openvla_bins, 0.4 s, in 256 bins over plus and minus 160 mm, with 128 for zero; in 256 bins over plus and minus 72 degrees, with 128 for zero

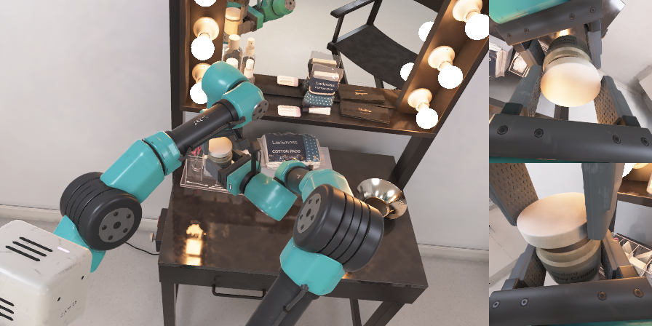R -63 -10 1132, -71 -53 46, 70 -48 53, 64. L -64 -48 1094, -11 67 74, -94 18 -30, 66. Camera 1173, 11 -67 -74

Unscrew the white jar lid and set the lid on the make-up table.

143 111 145 127 136 136 136 97 135 113 128 128 128 141
